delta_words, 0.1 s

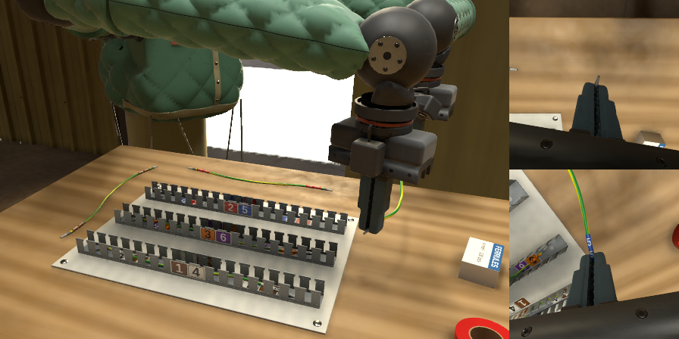R 148 286 502, 0 100 -1, 78 0 -63, 3. L 264 286 731, 1 100 0, 85 -1 -53, 3. Camera 1177, 0 40 92, 100 -1 0

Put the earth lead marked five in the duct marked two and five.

R left 46 down 1 away 20 tipaway 1 cw 8 close 3 L left 8 down 1 near 5 cw 9 tipright 1 close 3
